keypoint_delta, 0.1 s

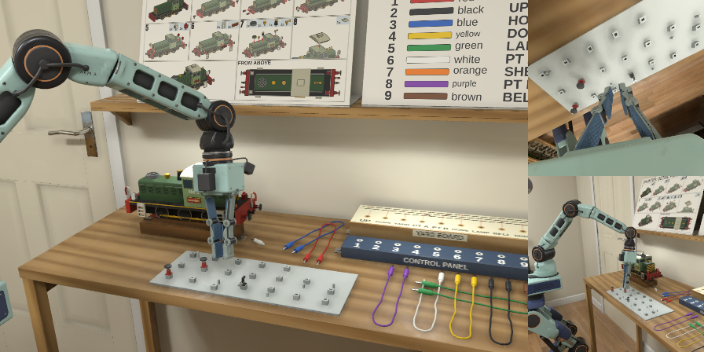R -115 492 1041, 0 97 -24, 84 -13 -53, 17. Base. Camera 1376, -2 31 95, 100 5 0

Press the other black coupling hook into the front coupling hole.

R536509483480494486484498492 B500500500
